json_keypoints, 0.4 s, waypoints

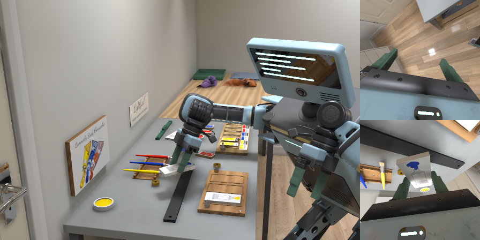R 578 -200 99, 44 -1 -90, 7 100 2, 55. L 447 257 174, 40 1 -92, -90 -17 -40, 110. Base. Camera 1125 873 644, -44 -85 -30, -88 47 -1
{"right": {"points": [525.9, -197.9, 207.0, 575.6, -237.0, 98.4, 580.6, -162.1, 99.6]}, "left": {"points": [399.3, 256.1, 284.1, 388.8, 246.1, 148.4, 506.0, 268.7, 200.0]}, "base": [0.0, 0.0, 0.000]}

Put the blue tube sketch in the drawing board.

{"right": {"points": [430.1, -110.8, 196.8, 461.4, -168.3, 90.4, 494.6, -107.2, 89.9]}, "left": {"points": [399.4, 256.1, 284.0, 389.0, 246.0, 148.3, 506.1, 268.6, 199.9]}}
